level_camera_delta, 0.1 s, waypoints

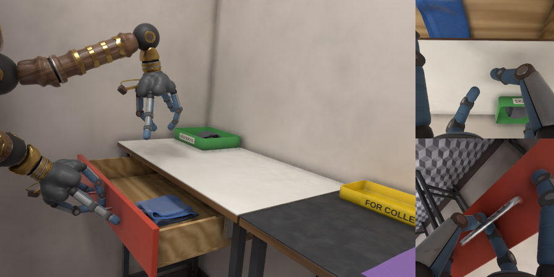R -275 382 860, 65 62 45, 50 -79 36, 0, tips 0 -10 180, 116 0 177, 2 2 175, -116 -1 177. L -138 177 1054, 20 97 14, -97 18 18, 37, tips 0 28 179, 143 0 160, 0 -28 179, -146 0 158. Base. Camera 1096, 2 19 98, 100 -8 0

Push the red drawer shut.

R557499541499499501501t500524484i500500500m498476480r500501500 L500500500500499500499t500500500i504500496m500499500r500500500 B500500500
